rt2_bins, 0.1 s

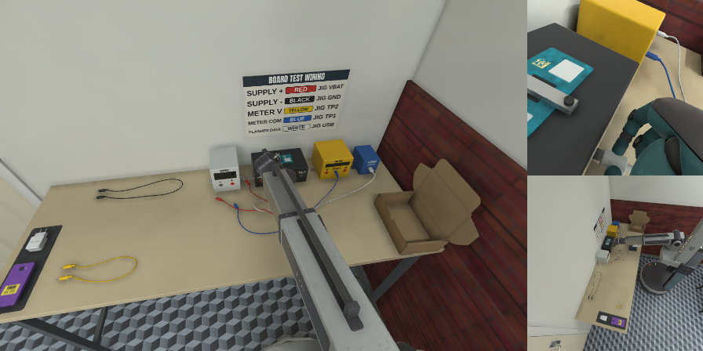R 772 87 37, 27 17 -95, 17 -98 -12, 0, tips 18 35 104, 21 60 104, 7 32 70, -8 28 63, -18 31 56. Base. Head 0 46. Camera 34 171 849, 69 0 -72, 0 -100 0

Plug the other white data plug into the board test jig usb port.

0 128 128 128 128 128 128 254 128 130 127 128 127 127 128 128 128 128 128 128 128 128 128 128 128 128 128 128
